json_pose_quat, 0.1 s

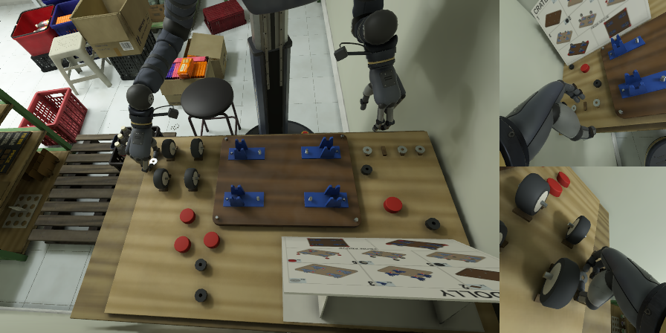R 276 -525 859, -4 -9 -99, 90 -44 1, 10, tips 17 29 107, 18 64 108, 6 43 69, -10 40 61, -21 39 55. L 408 140 973, -2 1 -100, -100 -2 2, 63, tips 15 -8 124, 21 -85 125, 4 -86 125, -9 -33 67, -20 -34 61. Camera 801 -253 1548, -51 4 -86, 25 96 -11
{"right": {"position": [0.276, -0.525, 0.859], "rotation": [0.029, 0.848, 0.528, -0.041], "gripper": 0.010, "thumb": [0.017, 0.029, 0.107], "index": [0.018, 0.064, 0.108], "middle": [0.006, 0.043, 0.069], "ring": [-0.010, 0.040, 0.061], "little": [-0.021, 0.039, 0.055]}, "left": {"position": [0.408, 0.140, 0.973], "rotation": [0.005, 0.714, -0.700, -0.011], "gripper": 0.063, "thumb": [0.015, -0.008, 0.124], "index": [0.021, -0.085, 0.125], "middle": [0.004, -0.086, 0.125], "ring": [-0.009, -0.033, 0.067], "little": [-0.020, -0.034, 0.061]}}

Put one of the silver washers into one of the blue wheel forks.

{"right": {"position": [0.276, -0.525, 0.867], "gripper": 0.000, "thumb": [0.017, 0.032, 0.105], "index": [0.019, 0.060, 0.106], "middle": [0.006, 0.043, 0.066], "ring": [-0.010, 0.040, 0.059], "little": [-0.021, 0.040, 0.053]}, "left": {"position": [0.408, 0.139, 0.973], "thumb": [0.015, -0.007, 0.125], "index": [0.021, -0.086, 0.125], "little": [-0.019, -0.034, 0.061]}}
